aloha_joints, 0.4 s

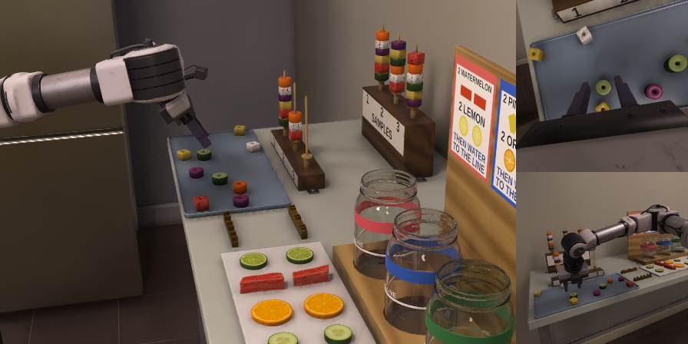R joints 12 101 -95 123 -114 85 101, 617 330 55, 49 11 -86, 22 -97 0, 45. Torso joints 624. Base. Camera 839 -1265 643, -6 92 -39, 100 5 -4
[0.213, 1.760, -1.663, 2.148, -1.990, 1.478, 1.765, 0.41, 0.624, 0.000, 0.000, 0.000]

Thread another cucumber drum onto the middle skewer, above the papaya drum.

[0.213, 1.746, -1.680, 2.151, -2.008, 1.467, 1.769, 0.41, 0.624, 0.000, 0.000, 0.000]
